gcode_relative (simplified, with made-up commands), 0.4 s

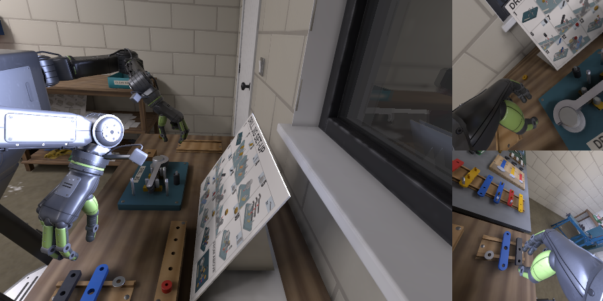R 397 -353 98, -1 0 -100, -40 -92 1, 30, tips 15 25 124, 24 69 125, 6 70 125, -10 40 67, -22 39 59. L 505 139 113, 2 0 -100, -99 12 -2, 40, tips 15 -19 124, 23 -75 125, 6 -75 125, -10 -41 65, -22 -39 60. Base. Camera 638 -717 478, 7 90 -43, 100 -5 6

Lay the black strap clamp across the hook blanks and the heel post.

T1 G91 G1 X-5.2 Y-10.9 Z-4.9 A-0.5 B0.1 C-15.9 S29.2
T2 G91 G1 X-12.1 Y30.4 Z3.5 A0.0 B0.4 C15.2 S40.8
